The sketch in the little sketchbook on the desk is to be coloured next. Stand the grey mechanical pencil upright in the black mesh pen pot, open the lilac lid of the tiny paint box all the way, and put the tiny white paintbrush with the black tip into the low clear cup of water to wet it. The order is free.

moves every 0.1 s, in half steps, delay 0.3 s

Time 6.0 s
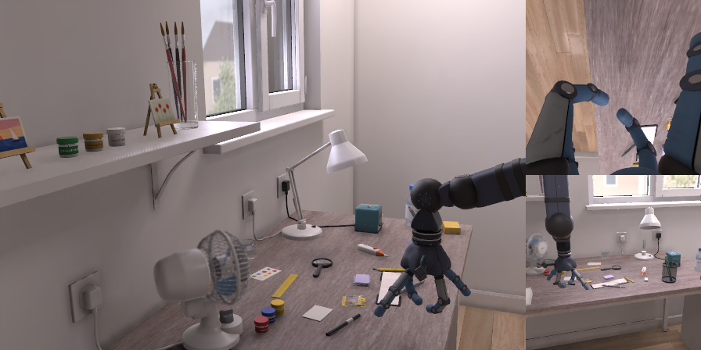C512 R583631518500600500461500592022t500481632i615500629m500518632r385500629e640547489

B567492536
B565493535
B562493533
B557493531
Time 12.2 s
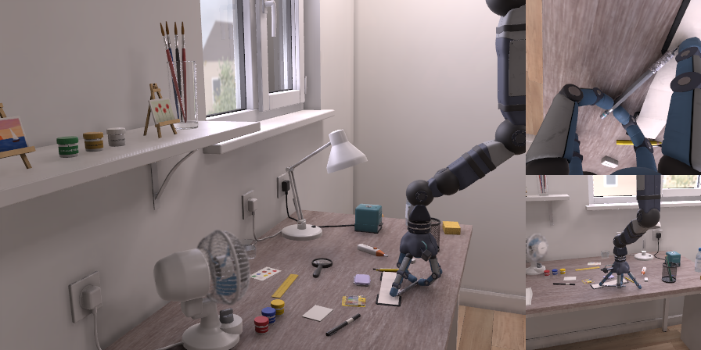C512 R598647584500600500435500576006t500489632i607500636m500511632r396500638e653548574

R500470500
R500458500
R500440500
R500426500
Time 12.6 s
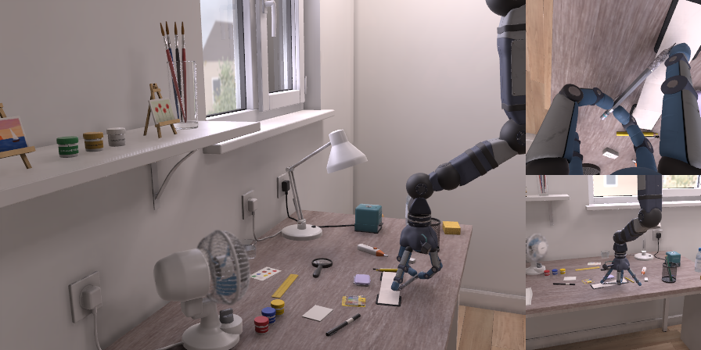C512 R598642584500600500436500577006t500489632i601500640m500511632r396500638e656547573

R498420501
R500422500
R500436500
R500452500
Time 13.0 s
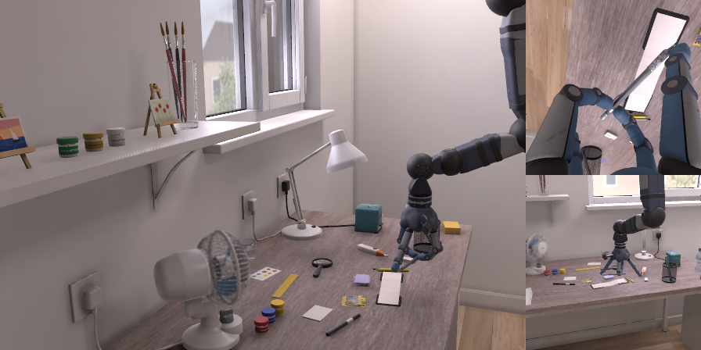C512 R598628584500600500436500577006t500489632i601500640m500511632r397500638e661546572

R499474498
hold
R500500500
hold
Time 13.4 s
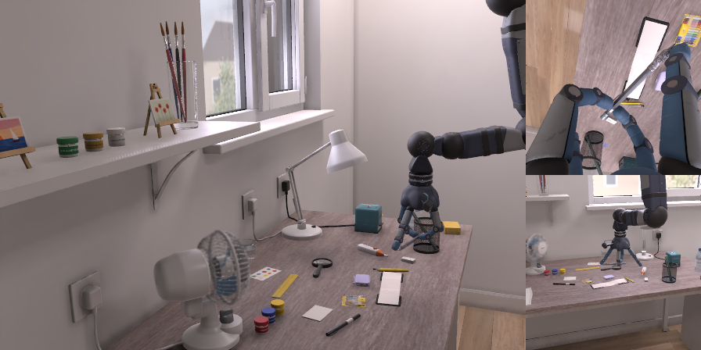C512 R598615584500600500436500577006t500489632i601500640m500511632r397500638e664546572

hold
R498484501t500502499
R498470501i504500497m500498499r499500499
R500464500t500501500i505500496m500499500r498500498
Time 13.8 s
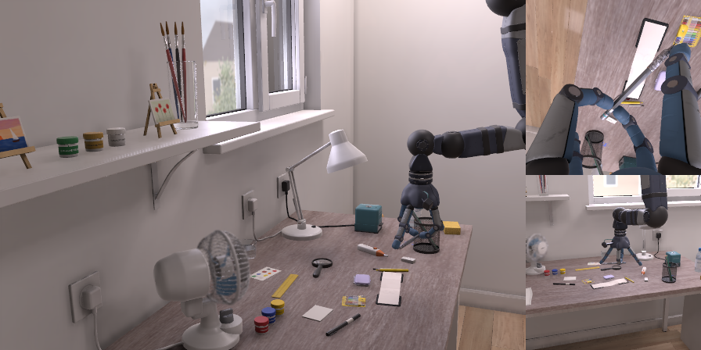C512 R598615584500600500436500576006t500489632i601500640m500511632r397500638e664546572

R500462500i507500495r497500498
R500462500i508500494r499500499
R500462500r499500499
R500462500i506500495m500500499r497500498
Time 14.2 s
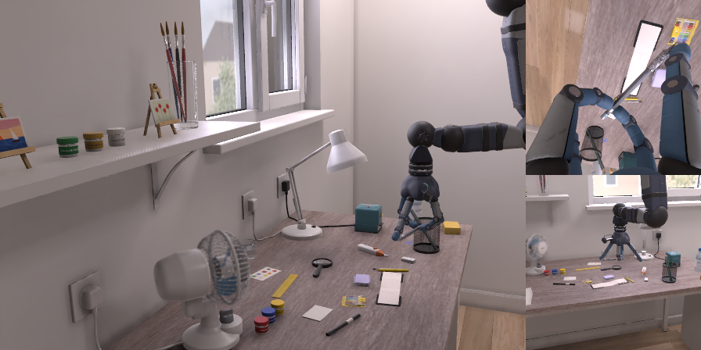C512 R598608584500600500436500576006t500489632i601500640m500511632r396500637e664546572

R498464501500498500500r497500498
R498466501t500499500i505500496r498500498
R500470500i505500496r497500498
R500482500m500499500r498500498
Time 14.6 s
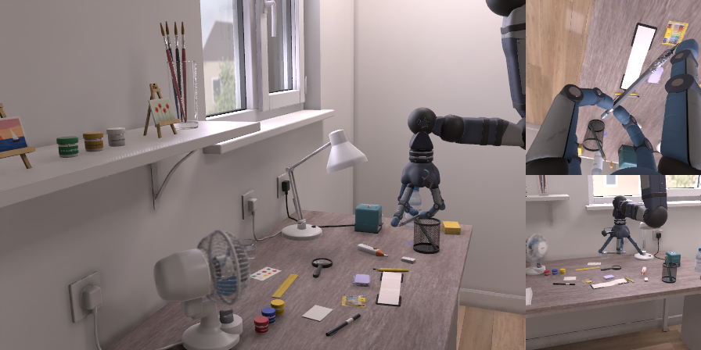C512 R598600584500600500435500576006t500489632i606500636m500512632r392500635e664546572

Ri504500497
Rt500501500i505500495m500500501r495500496
Rt500504501m500497501
Rm500496501
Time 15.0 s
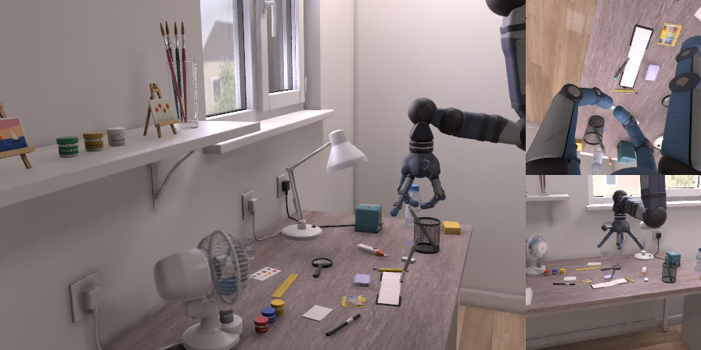C512 R598595584500600500435500576007t500488632i610500633m500511632r390500633e663546572

Rt500505500m500495500
Rt500505500m500495500
Rt500501499i499500501m500498499r501500501
Rt500501499m500498499
